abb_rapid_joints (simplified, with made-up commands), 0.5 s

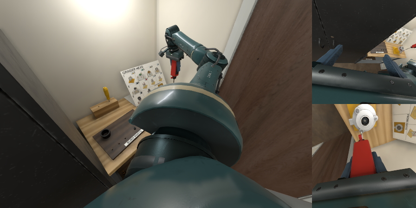R joints 79 108 -63 65 -110 103 -102, 138 -789 319, -16 -23 -96, 82 -58 0, 42. L joints 115 65 -41 121 -59 91 44, 295 181 588, 54 -59 -60, -60 -77 21, 110. Torso joints 487. Base. Head -73 39. Camera 55 -82 576, 23 -74 -63, -95 -30 0
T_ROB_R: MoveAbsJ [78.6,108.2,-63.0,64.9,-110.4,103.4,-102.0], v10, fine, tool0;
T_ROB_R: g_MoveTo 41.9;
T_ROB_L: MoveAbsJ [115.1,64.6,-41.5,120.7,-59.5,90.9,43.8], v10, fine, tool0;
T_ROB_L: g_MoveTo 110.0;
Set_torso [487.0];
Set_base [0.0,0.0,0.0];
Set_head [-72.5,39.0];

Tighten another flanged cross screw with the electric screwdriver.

T_ROB_R: MoveAbsJ [78.3,107.7,-63.4,63.0,-110.6,102.8,-101.1], v20, fine, tool0;
T_ROB_R: g_MoveTo 31.9;
T_ROB_L: MoveAbsJ [115.0,64.7,-41.4,120.7,-59.4,90.8,43.7], v10, fine, tool0;
